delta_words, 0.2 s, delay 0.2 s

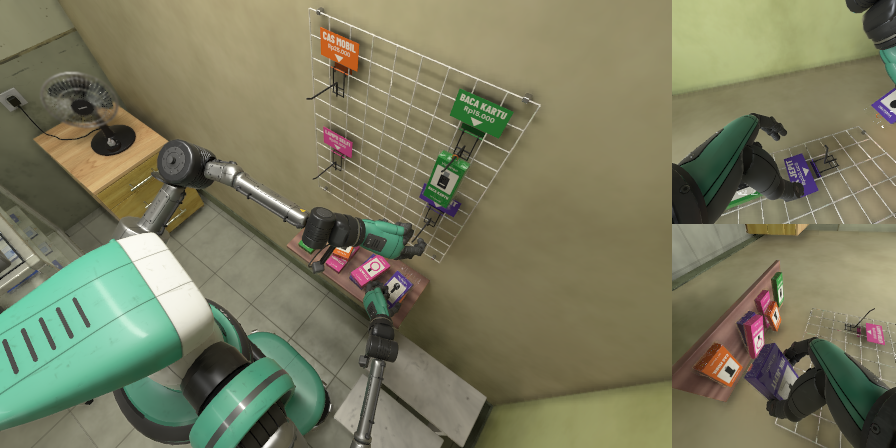R 164 958 337, 64 57 52, -66 5 75, 59, tips 16 11 124, 24 85 126, 6 85 125, -10 42 56, -22 41 51. L 153 657 379, 54 53 65, -77 1 63, 77, tips 15 -1 124, 23 -93 125, 6 -93 125, -10 -40 64, -21 -39 59. Base. Camera 1131, 1 85 52, 100 -1 0

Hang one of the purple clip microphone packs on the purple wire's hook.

R left 14 up 57 away 2 tipaway 11 cw 5 tipright 11 close 15t500510500i500495500m500493499r500500500l501499500 L left 51 down 83 away 34 tipnear 5 tipleft 5 open 1i500499500m500500500r500500502l500500500
